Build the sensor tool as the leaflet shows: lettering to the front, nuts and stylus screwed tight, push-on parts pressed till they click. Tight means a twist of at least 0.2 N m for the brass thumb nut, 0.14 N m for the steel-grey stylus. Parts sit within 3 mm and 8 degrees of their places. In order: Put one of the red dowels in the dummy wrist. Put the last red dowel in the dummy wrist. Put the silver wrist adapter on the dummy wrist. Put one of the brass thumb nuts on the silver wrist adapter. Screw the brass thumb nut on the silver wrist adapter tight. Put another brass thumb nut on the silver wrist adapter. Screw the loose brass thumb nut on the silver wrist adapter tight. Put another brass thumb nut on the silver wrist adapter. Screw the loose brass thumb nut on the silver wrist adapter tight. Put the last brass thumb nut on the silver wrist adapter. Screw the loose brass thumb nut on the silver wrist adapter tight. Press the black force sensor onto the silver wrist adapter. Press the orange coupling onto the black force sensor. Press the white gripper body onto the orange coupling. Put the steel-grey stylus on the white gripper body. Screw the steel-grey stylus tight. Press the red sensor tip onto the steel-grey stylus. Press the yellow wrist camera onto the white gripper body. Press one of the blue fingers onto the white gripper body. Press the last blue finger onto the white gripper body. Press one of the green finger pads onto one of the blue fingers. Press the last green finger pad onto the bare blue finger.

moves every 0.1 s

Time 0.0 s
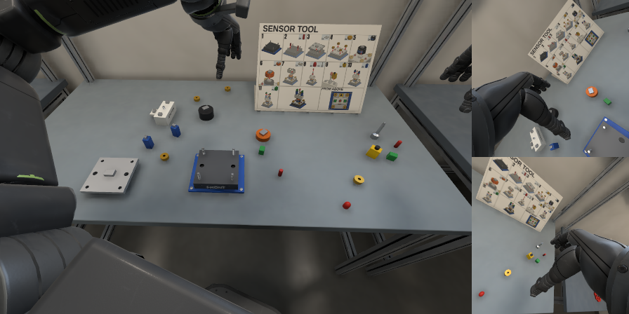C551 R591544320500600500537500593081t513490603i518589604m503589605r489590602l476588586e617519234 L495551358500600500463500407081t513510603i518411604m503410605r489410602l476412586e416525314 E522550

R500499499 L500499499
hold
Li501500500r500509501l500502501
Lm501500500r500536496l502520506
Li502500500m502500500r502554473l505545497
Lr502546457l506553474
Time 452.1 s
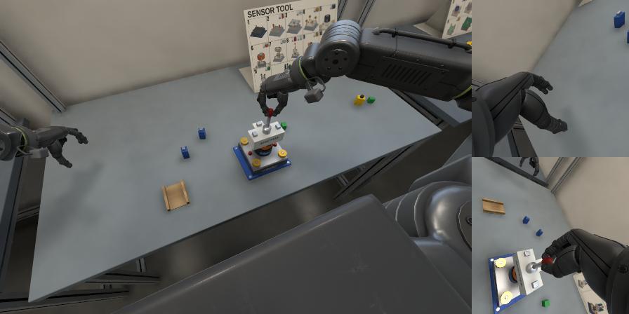C558 R522590341502600499411502546007t512528604i521545606m505550605r491536547l482535542e609547299 L389611323500600500496500400066t512500604i520422605m505421606r492466556l482467550e375541231 E477557

R500502499
R501502498
hold
R501502499
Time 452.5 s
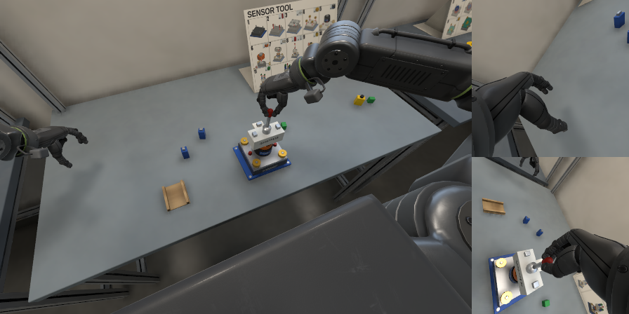C558 R522590340502600499411502546007t512528604i521545606m505550605r491536547l482535542e609547299 L389611323500600500496500400066t512500604i520422605m505421606r492466556l482467550e375541231 E477557

hold
hold
R501505499
R501508499
R501509499
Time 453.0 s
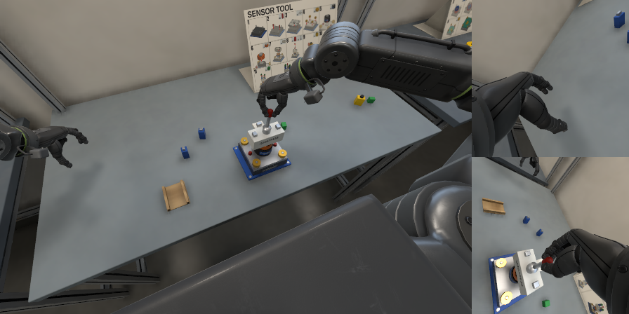C557 R522590340502600500411502546006t512528604i520545605m505549605r491536547l482535542e609547299 L389611323500600500496500400066t512500604i520422605m505421606r492466556l482467550e375541231 E477557

hold
hold
hold
R501502499t501513496i498495498m500493497
R501501499t500504499i499498499m500498499
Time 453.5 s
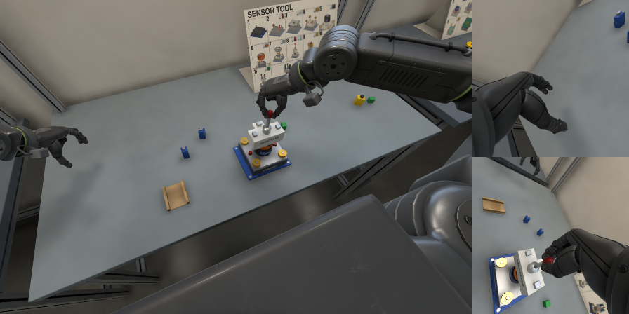C557 R522591340502600500411502546007t512528604i520545605m505550605r491536547l482535542e610548299 L389611323500600500496500400066t512500604i520422605m505421606r492466556l482467550e375541231 E477557

Rt500499500i500501500m500501500
R501499500t500499500i500501500m500501500
R501491499t500498500i500502500m500502500
R502481500t500498500i500502500m500502500
R509474502500499500500t500494500i500507500m500505500r500499501l500500501
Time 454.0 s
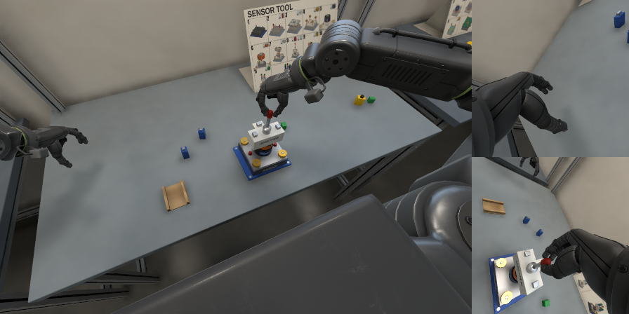C558 R522590340502600499411502546012t512526605i521548606m505552605r491536547l482535542e609547299 L389611323500600500496500400066t512500604i520422605m505421606r492466556l482467550e375541231 E477557

R518473505t500490500i500515499m500511500
R534483510500498500500t501486500i500520499m500515500r500498505l500499503
R548494515500497500500i499515500m500511500r500499504l501498505
R558506518500496500500l501499504
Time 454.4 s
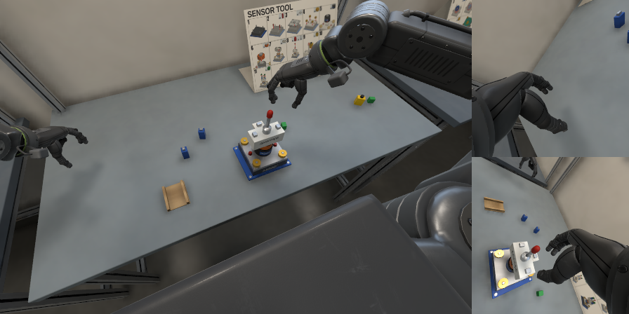C558 R532584344502600499410502544042t513512605i520567605m505567605r491534551l482534546e613547294 L389611323500600500496500400066t512500604i520422605m505421606r492466556l482467550e375541231 E477557

R563514520500496500500t500498500r500500502l500500502
R564521520500496500500l500500501
R563524520501496500500r500500502l500500501e510506479 Le499500501
R562527519501496500500
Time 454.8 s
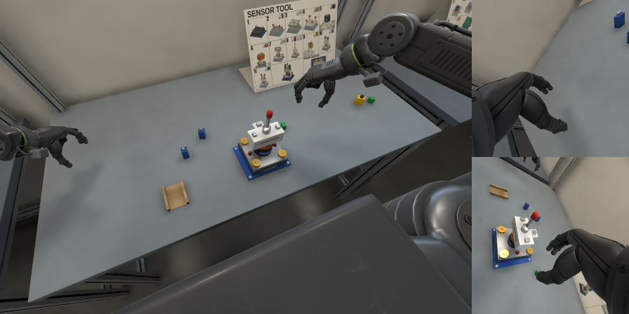C558 R549589350501600499408501540044t513511605i520568605m505567605r491534553l482533548e617548285 L389611323500600500496500400066t512500604i520422605m505421606r492466556l482467550e375541231 E477557

R561529519501496500500r500500502l500500501
R560532519500496500500
R559534519500496500500r500500502
R558536518500496500500l501500501
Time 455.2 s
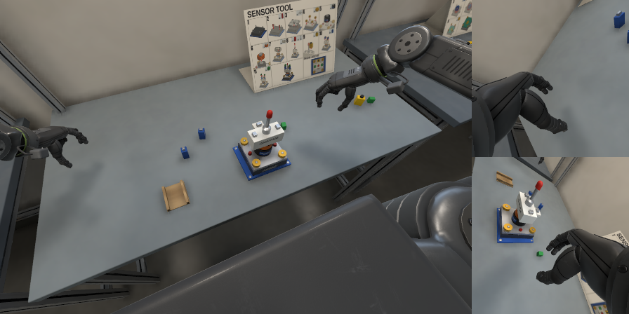C558 R571600357500600499406500535044t513511605i520568605m505567605r491534555l481533549e618549282 L389611323500600500496500400066t512500604i520422605m505421606r492466556l482467550e375541231 E477557

R556538517
R553541516501497499500
R548543515501497499500l500499501
R537540511
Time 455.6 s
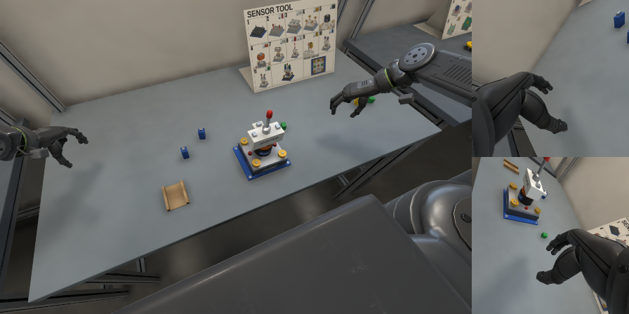C558 R585611362500600499405500533044t513511605i520568605m505567605r491534556l482533550e616550286 L389611323500600500496500400066t512500604i520422605m505421606r492466556l482467550e375541231 E477557

R526535508
R514523504
hold
R502504499
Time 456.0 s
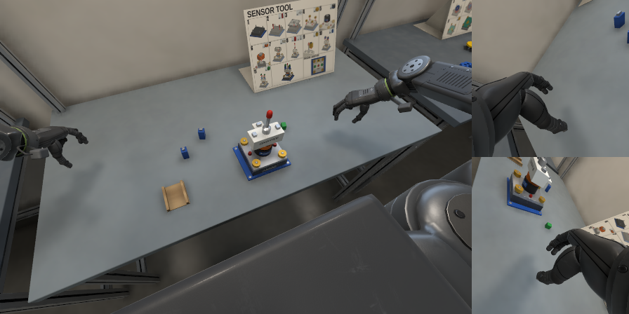C558 R592621364500600500405500531044t513511605i520568605m505567605r491534556l482532550e614551290 L389611323500600500496500400066t512500604i520422605m505421606r492466556l482467550e375541231 E477557

hold
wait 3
R499499499
R498499499
hold
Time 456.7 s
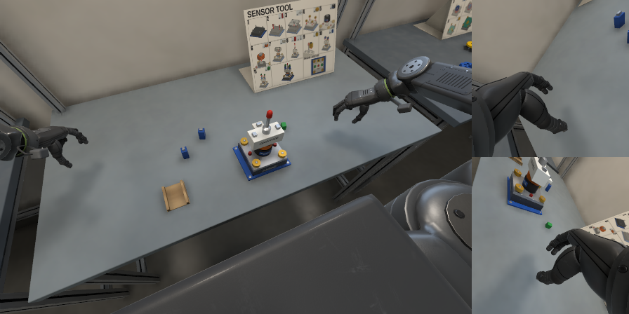C558 R592621364500600500405500532044t513511605i520568605m505567605r491534556l482532550e614551290 L389611323500600500496500400066t512500604i520422605m505421606r492466556l482467550e375541231 E477557

hold
hold
hold
B501497500
B506489500
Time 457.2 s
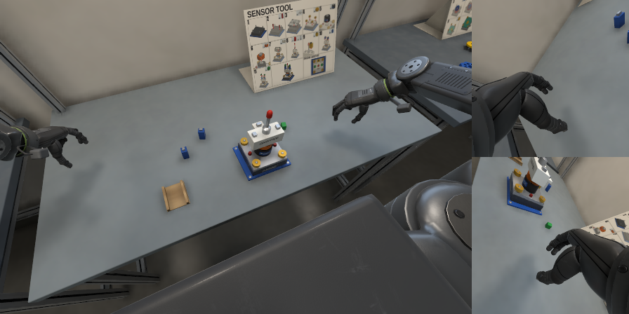C558 R592621364500600500405500532044t513511605i520568605m505567605r491534556l482532550e614551291 L389611323500600500496500400066t512500604i520422605m505421606r492466556l482467550e375541231 E477557

B512477500
B518465500
B523454500
B527447500
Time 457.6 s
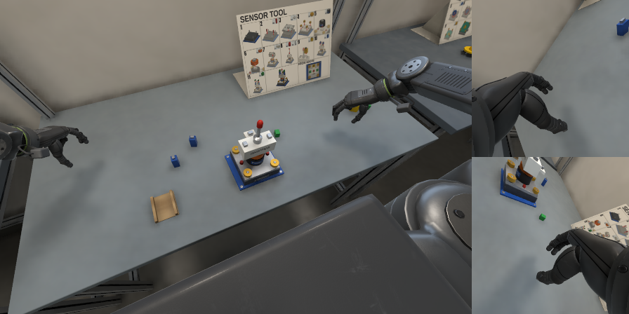C557 R592621365501600500405501532044t513511605i520568605m505567605r491534556l482532550e615551292 L389612324501600500496500400066t512500604i520422605m505421606r492466556l482467550e376541232 E477557

B529443500
B530443500
B529445500
B526450500
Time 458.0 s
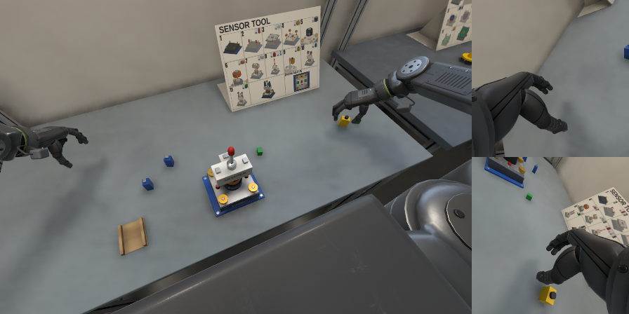C558 R592621364500600500405500532044t513511605i520568605m505567605r491534556l482532550e614551290 L389611323500600500496500400066t512500604i520422605m505421606r492466556l482467550e374541231 E477557

B521458500
B516468500
B510481500
hold
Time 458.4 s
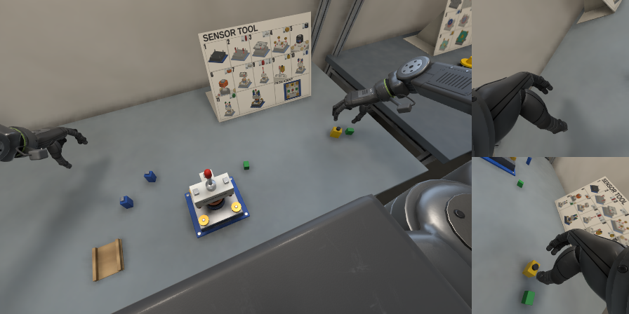C558 R591621363500600500405500532044t513511605i520568605m505567605r491534556l482532550e613551289 L388611322500600500496500400066t512500604i520422605m505421606r492466556l482467550e373541229 E477557

L497500497
hold
hold
hold
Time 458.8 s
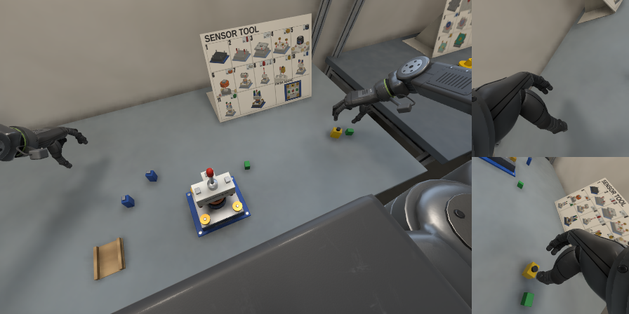C557 R592620364501600500405501532044t513511605i520568605m505567605r491534556l482532550e615551291 L389612323501600500496500400066t512500604i520422605m505421606r492466556l482467550e376541231 E477557

hold
hold
hold
R499504498
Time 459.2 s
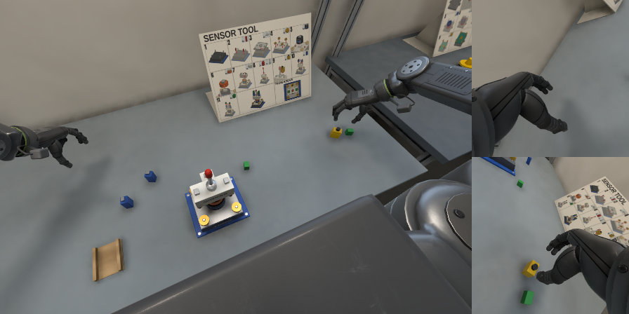C558 R592621364500600500405500532044t513511605i520568605m505567605r491534556l482532550e614551290 L389611323500600500496500400066t512500604i520422605m505421606r492466556l482467550e375541231 E477557

R500510498
R500511498
hold
R500502499
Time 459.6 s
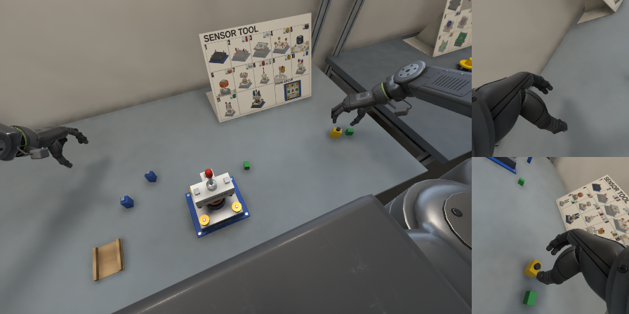C558 R592624364500600500405500531044t513511605i520568605m505567605r491534556l482532550e614551291 L389611323500600500496500400066t512500604i520422605m505421606r492466556l482467550e375541231 E477557

hold
hold
hold
hold
R500508500
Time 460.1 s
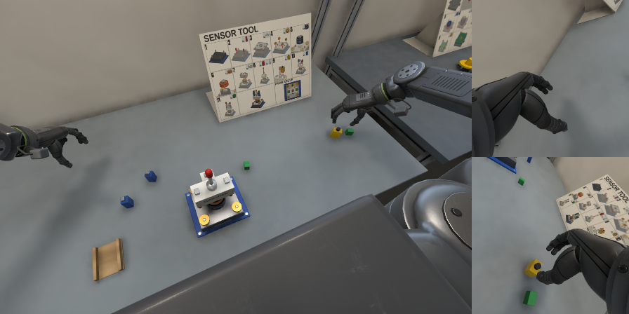C558 R592624364500600500405500532044t513511605i520568605m505567605r491534556l482532550e614551292 L389611323500600500496500400066t512500604i520422605m505421606r492466556l482467550e375541231 E477557

R500517501501499501500
R500526501
R500529500
R500527500
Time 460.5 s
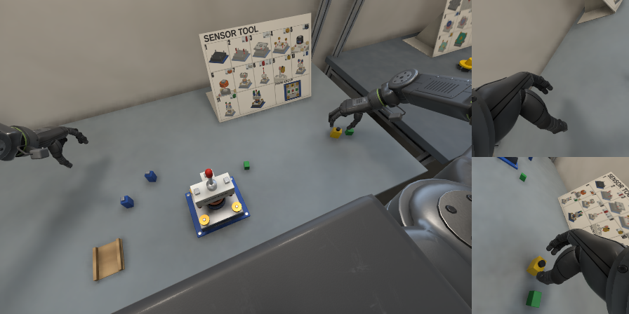C558 R592629365499600500405499531044t513511605i520568605m505567605r491534556l482532550e611553295 L389611323500600500496500400066t512500604i520422605m505421606r492466556l482467550e375541231 E477557

R500522499
R500514499
hold
hold
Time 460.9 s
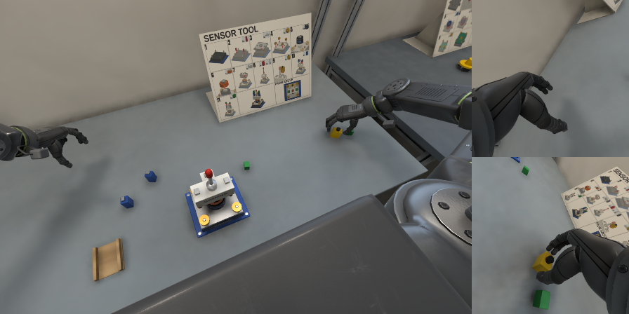C558 R592637365499600500405499531044t513511605i520568605m505567605r491534556l482532550e610555297 L389611323500600500496500400066t512500604i520422605m505421606r492466556l482467550e375541231 E477557

hold
hold
Rt500503500i500497500m500497500
Rt500505500i500495500m500495500
Rt500505500
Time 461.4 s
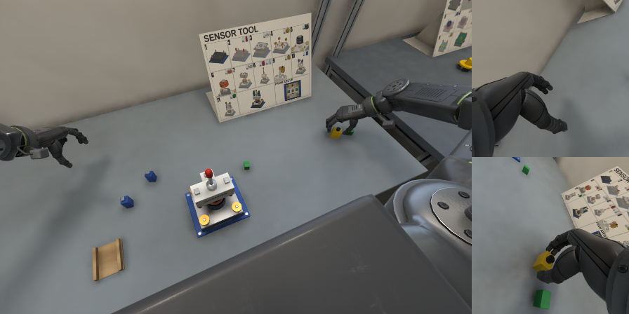C558 R592637365500600501405499531040t513513605i519566606m505565605r491534556l482532550e610555297 L389611323500600500496500400066t512500604i520422605m505421606r492466556l482467550e375541231 E477557

Rt500505500i500495500m500495500
Rt500504500i500494500m500495500
Rt500505500m500495500
Rt500505500i500494500m500495500
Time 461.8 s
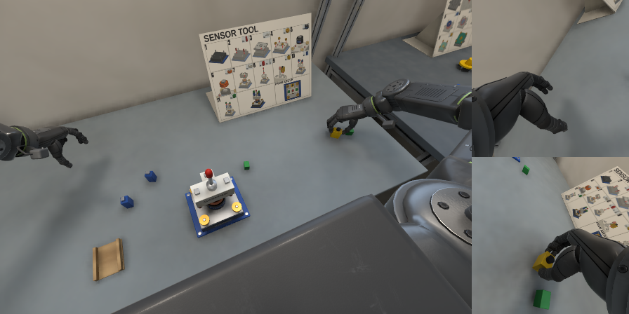C558 R592637365500600501405499531028t513518605i520559606m505559605r491534556l482532550e610555297 L389611323500600500496500400066t512500604i520422605m505421606r492466556l482467550e375541231 E477557

Rt500500499i500494500m500498500
Rt500507498i500496499m500497499r500500499l501500499
Rt501516496i499494498m500494498r500500497l501500498
Rt502524493i499492497m500491496
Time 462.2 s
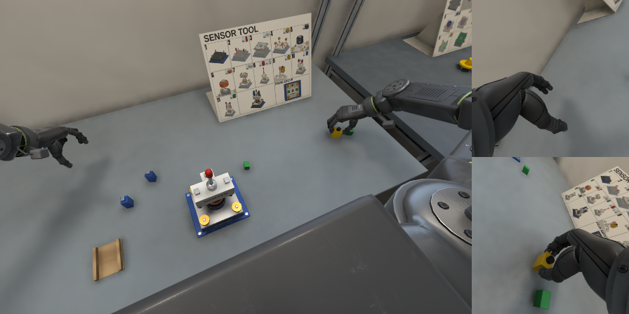C558 R592637365500600501405499531026t512519604i520557606m505558605r491534555l482533550e610555297 L389611323500600500496500400066t512500604i520422605m505421606r492466556l482467550e375541231 E477557

Rt502522494i499491497l501500498
R498498498i499489497m500490496r500500498l501500498
R495491496500499500500r500500498
R488483493500498500500t502521494r500500498l500500498
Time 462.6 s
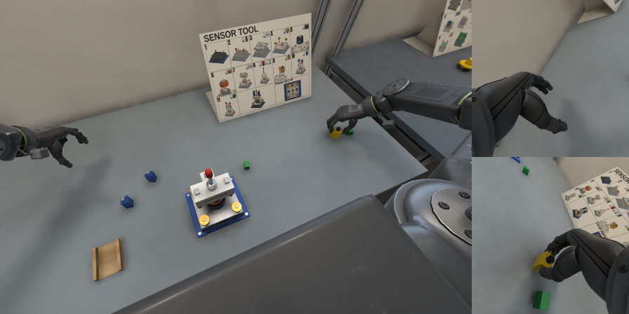C558 R591636364500600501405499530025t513520604i520557605m506557605r491534552l483533547e610554297 L389611323500600500496500400066t512500604i520422605m505421606r492466556l482467550e375541231 E477557

R474475486500495500500
R460470478500493500500r500500498l500500498
R448469472500491500500
R441469468500490500500
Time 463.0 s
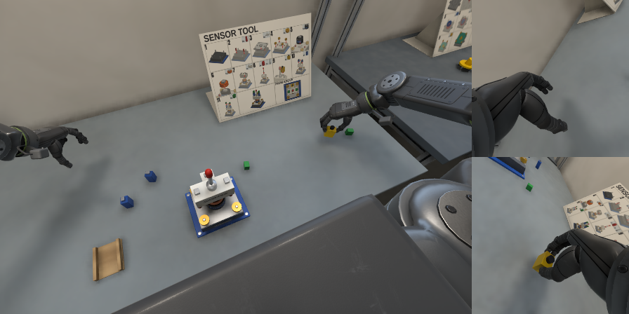C558 R579627358500600501403500523025t513520604i520557605m506557605r492534550l482533545e614552291 L389611323500600500496500400066t512500604i520422605m505421606r492466556l482467550e375541231 E477557

R438470467500489501500t503521494r500501498l500501499
R436471466500488501500
R435472466500488501500
R435472465500488501500
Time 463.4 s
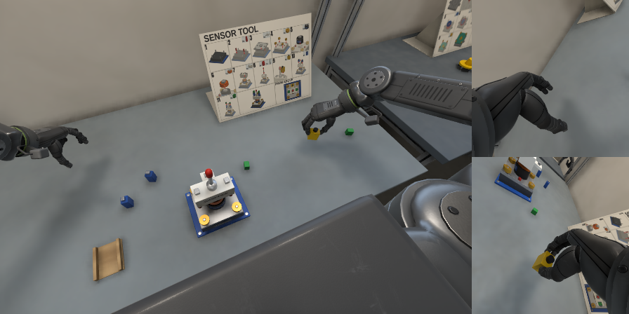C558 R560619348500600501401500511025t513520604i520557605m506557605r492535548l482534544e616550287 L389611323500600500496500400066t512500604i520422605m505421606r492466556l482467550e375541231 E477557

R435473465500488501500m499490497r500501499l500501499
R435474464500488501500
R434475464500488501500
R434476464500488501500
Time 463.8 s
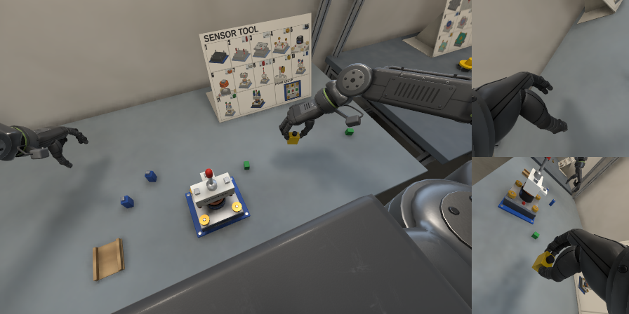C558 R539611337500600501400500498025t514520604i520557605m506557605r492535548l482535543e615550289 L389611323500600500496500400066t512500604i520422605m505421606r492466556l482467550e375541231 E477557

R434477464500488501500
R434477465500488501500e478497535 Le501500501
R434479464499488501500e474495540
R434479464499488501500e467493543
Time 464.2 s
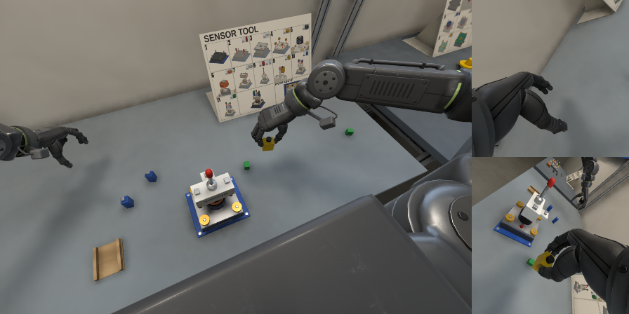C558 R521605328499600501401499487025t514520604i520557605m506557605r492535548l482535543e609550299 L389612323500600500496500400066t512500604i520422605m505421606r492466556l482467550e375541231 E477557

R434481464499488501500e460493545
R434482464500488501500e452491547
R433485464500488501500
R434488464500488501500
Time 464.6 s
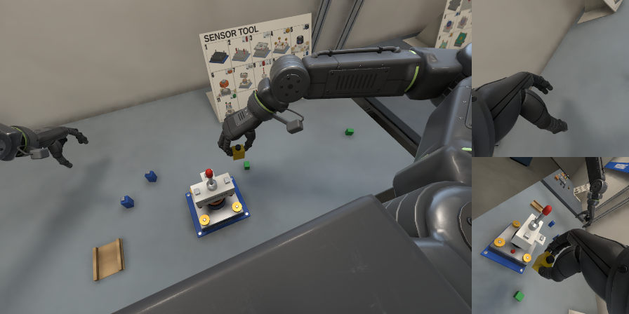C558 R498599316499600501404499473025t514520604i520557605m506557605r492535548l482535543e596547313 L389612323500600500496500400066t512500604i520422605m505421606r492466556l482467550e375541231 E477557

R438495466500489501500
R446503470500491501500
R462511478500494501500
R478516487
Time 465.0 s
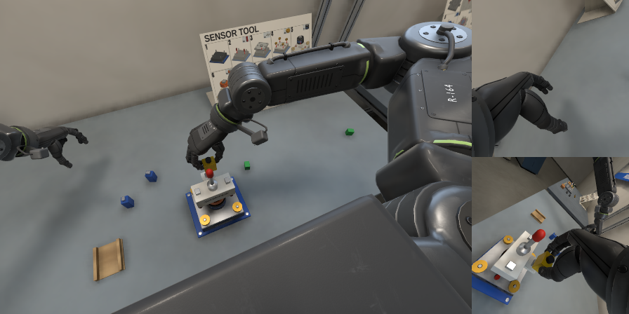C558 R483599308499600501407499464025t514520604i520557605m506557605r492535548l482535543e578546324 L389612323500600500496500400066t512500604i520422605m505421606r492466556l482467550e376541231 E477557

R491513494
R498508497500499501500
hold
hold
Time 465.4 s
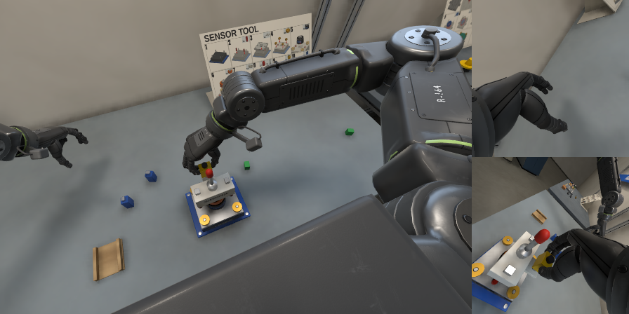C558 R481602307498600501407499463025t514520604i520557605m506557605r492535548l482535543e575548326 L389611323500600500496500400066t512500604i520422605m505421606r492466556l482467550e375541231 E477557

R501500499500500501500t501521493r500501499
Re500498500
R501499500
hold
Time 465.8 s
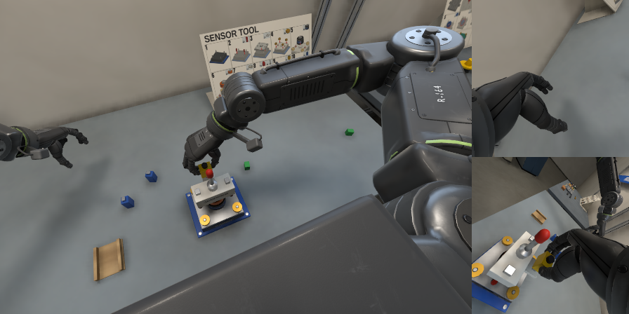C558 R481603307498600501407498463025t513520604i520557605m506557605r492536547l482535543e575548326 L389612323500600500496500400066t512500604i520422605m505421606r492466556l482467550e375541231 E477557

hold
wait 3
R502500499
hold
hold
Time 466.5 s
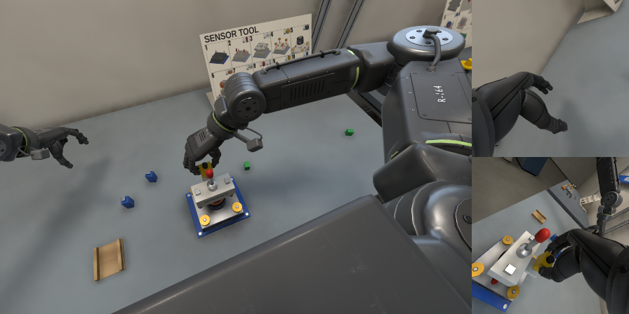C558 R481603307498600501407498463025t513520604i520557605m506557605r492536547l482535543e576548325 L389612323500600500496500400066t512500604i520422605m505421606r492466556l482467550e375541231 E477557

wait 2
R502503499
R502505499501499501500
R502507499
R502505499
